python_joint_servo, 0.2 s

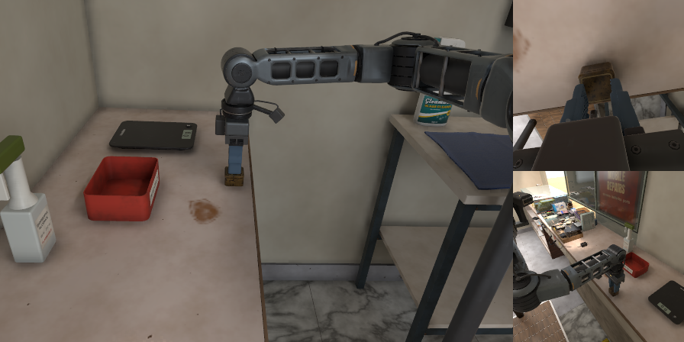R joints 93 83 -94 99 82 -86 6, 684 -401 47, 1 0 -100, 0 -100 0, 30. Torso joints 231. Camera 706 400 488, -8 -87 -49, -100 6 6
arm.servo_j([1.626, 1.445, -1.646, 1.726, 1.433, -1.506, 0.107])
arm.gripper.move(0.030)
torso.move(0.231)

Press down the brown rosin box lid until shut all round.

arm.servo_j([1.626, 1.440, -1.649, 1.724, 1.429, -1.503, 0.107])
